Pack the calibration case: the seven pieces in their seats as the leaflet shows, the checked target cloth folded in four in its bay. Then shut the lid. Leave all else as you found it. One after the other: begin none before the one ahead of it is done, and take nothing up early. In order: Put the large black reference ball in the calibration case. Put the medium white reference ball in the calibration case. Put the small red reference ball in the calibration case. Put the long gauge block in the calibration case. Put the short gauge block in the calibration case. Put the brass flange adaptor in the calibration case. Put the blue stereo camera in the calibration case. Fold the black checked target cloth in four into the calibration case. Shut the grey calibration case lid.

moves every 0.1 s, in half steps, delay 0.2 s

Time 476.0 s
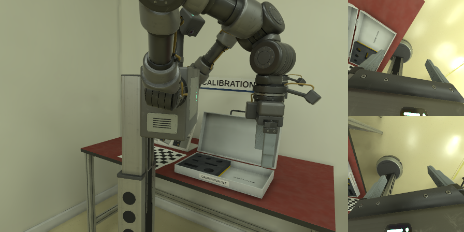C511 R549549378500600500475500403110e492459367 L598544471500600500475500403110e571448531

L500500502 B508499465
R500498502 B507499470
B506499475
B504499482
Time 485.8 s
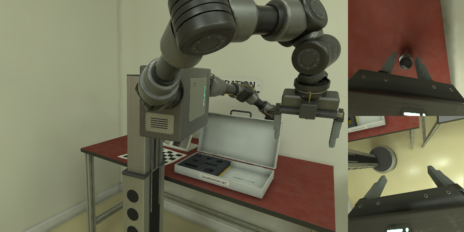C511 R582543393516594530587500451110e510480356 L661635629500600500595500532043e609530619

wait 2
L501488494
L505474485
L511454463500504502500
L515440440499508504500
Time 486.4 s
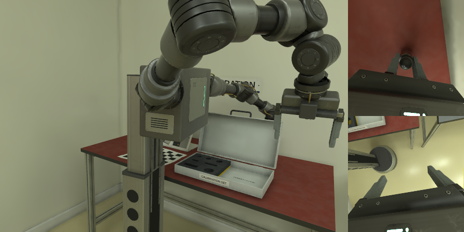C511 R582543393516594530587500451110e510480356 L661634629500600500595500532033e609530619

L519440409499514506500
L521448388500518508500
L521462369500522510500
L520470364498524511500
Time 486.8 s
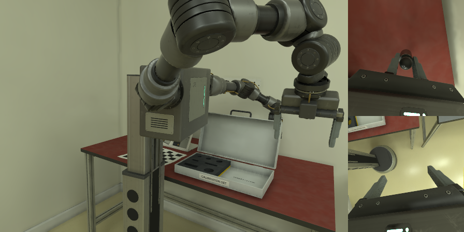C511 R582543393516594530587500451110e510480356 L664624618498600500596502527033e611524618

L518476356498526511500
L514478354498526511500
L510480353498526509500
L504480354497526505500
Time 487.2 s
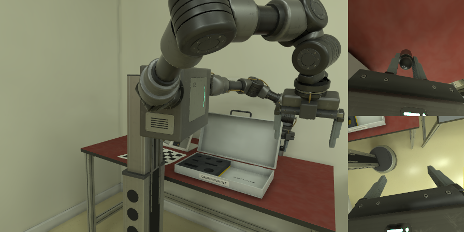C511 R582543393516594530587500451110e510480356 L668617587490600500599510509033e623520599

L494482354498528498500
L480486357497530495500
L466490360496532493500e514484448
L455492364496534493500
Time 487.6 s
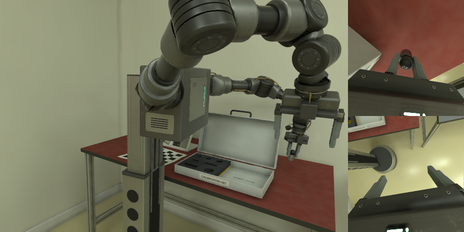C511 R582543393516594530587500451110e510480356 L669614561488599501599512492033e628519587

L447496366498534492500
L441500365496536493500
L435504370497536495500
L432502371497536496500
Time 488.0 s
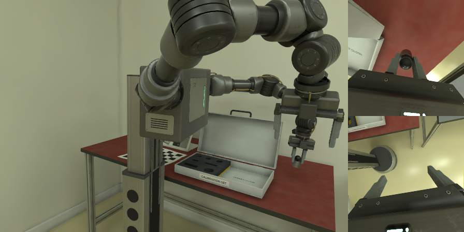C511 R582543393516594530587500451110e510480357 L660612533494600502595506469033e631517575

L430500371500534498500
L428498374498532498500
L424498374498530498500
L422496377498528498500
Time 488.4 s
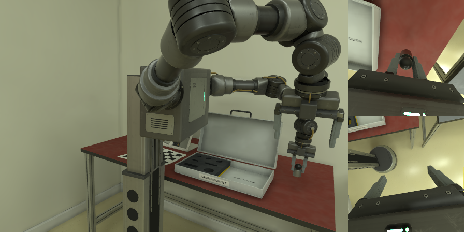C511 R582543393516594530587500451110e510480357 L647613507498600501584503446033e632517558

L422490377498524500500e480496388
L427486380498522500500e472490387
L437482388498518498500
L451482406499514496500
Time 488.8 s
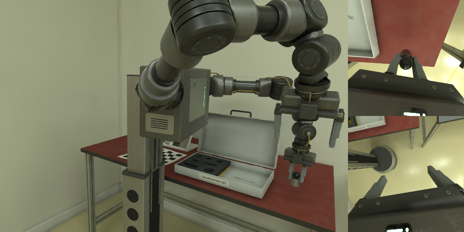C511 R582543393516594530587500451110e510480357 L632612482498600501572502431033e630518536

L466484433
L480488459498504498500
L493494483
hold
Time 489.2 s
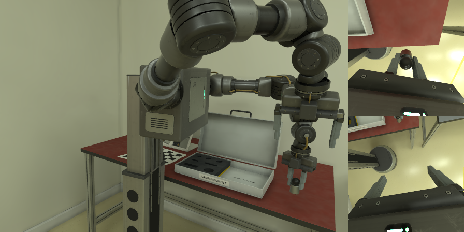C511 R582543393516594530587500451110e510480356 L620609461500600500565500424033e623516517

hold
L500498500
hold
hold
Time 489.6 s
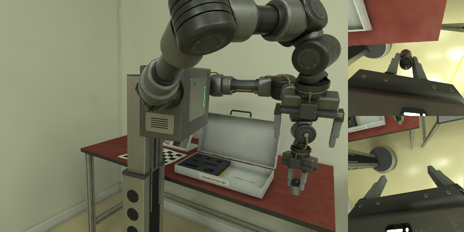C511 R582543393516594530587500451110e510480356 L620609460500600499564499424033e623516516

hold
hold
B498500500
B492500498
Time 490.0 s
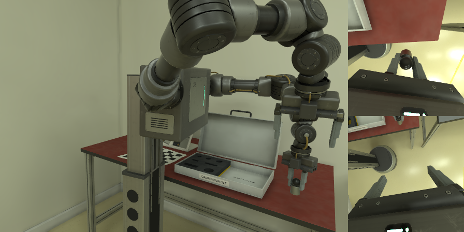C511 R582543393516594530587500451110e510480356 L620608460500600499564499424033e623516516

B484500495
B476500492
B468500489
B460501487
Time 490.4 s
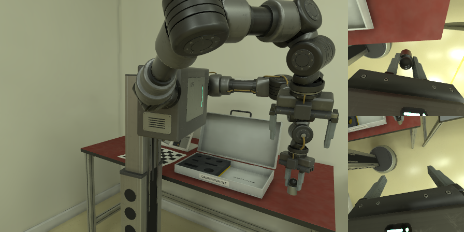C511 R577544394516594530587501451110e506480358 L616609461500600500564500423033e619516517

B453501485
L496498501 B447501485
B442501484
B437501482
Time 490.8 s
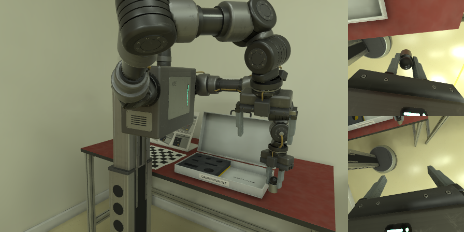C511 R555543399518594529585500447110e485480365 L597609464500600500561500421033e605516519

B434501481
B431501480
R496498501 B430501480
L500498500 B430501479
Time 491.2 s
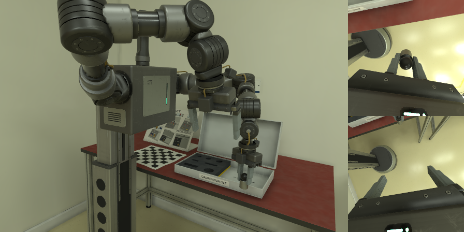C511 R524543408519594528582500443110e453480377 L569609470500600499556500417033e581516525

L500498500 B431502479
B432502480
B435501483
R502500502 L502500502 B438501484
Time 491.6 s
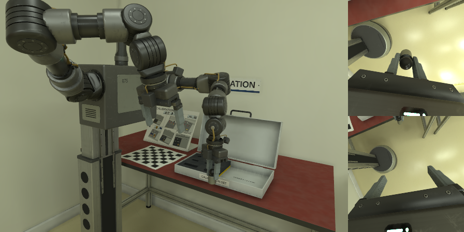C511 R486543421522594526577500437110e409480397 L535608479500600499550499413033e548516534

B444501483
B449501485
B455501488
B461501490
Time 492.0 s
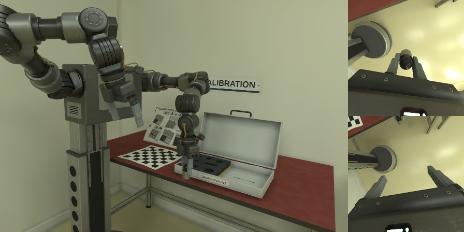C511 R462543431523594525575500433110e387480409 L514608488500600499546499411033e531516541

B470500492
B478500495
B486500496
hold
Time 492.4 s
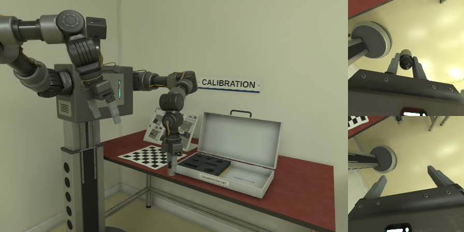C511 R445543439524594525573500431110e368480420 L499608494500600499544499410033e517516547

B503500505
B509500516
B514501529
R509500502 B519501541
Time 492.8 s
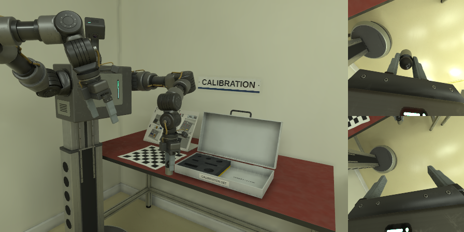C511 R445543440523594525573500432110e366480422 L498608496500600499544499410033e514516549

L505500505 B525501551
B529502559
R504502501 B532502567
R504502501500498500500 B534502570
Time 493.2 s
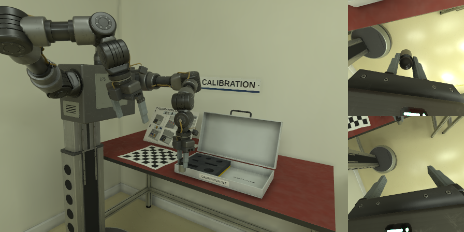C511 R470543444520594528582500442110e390480416 L515608506500600499556499417033e523516560

L500500502 B535503573
B536503577
B535503574
L501498504 B534502570
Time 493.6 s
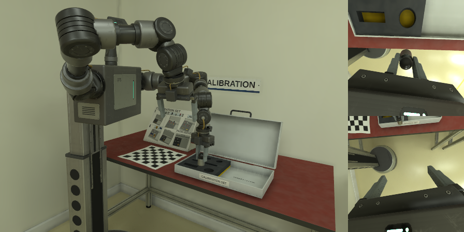C511 R510543457513594532593500463110e436480412 L539608528500600500573500432033e534516581

B532502567
B528502559
L496498499502500500500 B524502552
B519501540
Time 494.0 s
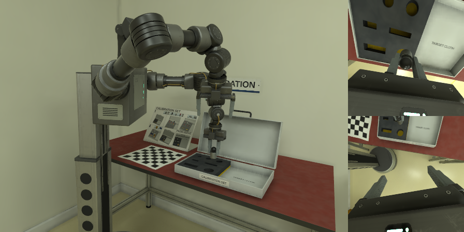C511 R543543478506594534599500483110e482480418 L558609554500600499586500449033e541516605

B514501529
R493498495 L497496496 B508501517
hold
L497496495
